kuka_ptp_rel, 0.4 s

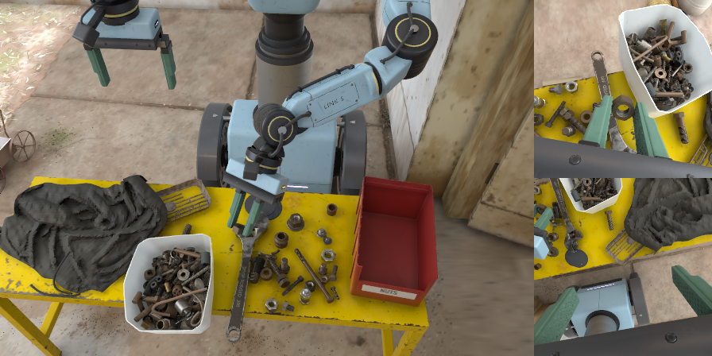R joints 94 44 -79 96 -86 103 -127, 470 -230 403, 0 0 -100, 0 -100 0, 110. L joints 68 8 -90 67 44 -49 48, 596 -46 161, 54 -28 -79, -44 -90 2, 26. Torso joints 49. Camera 1082 63 853, -66 -7 -75, -9 100 -2

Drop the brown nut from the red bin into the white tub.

L: PTP_REL {A1 -4.33, A2 -13.94, A3 -1.90, A4 -20.51, A5 -7.31, A6 14.36, A7 -2.58}
L: GRIP(0.0)
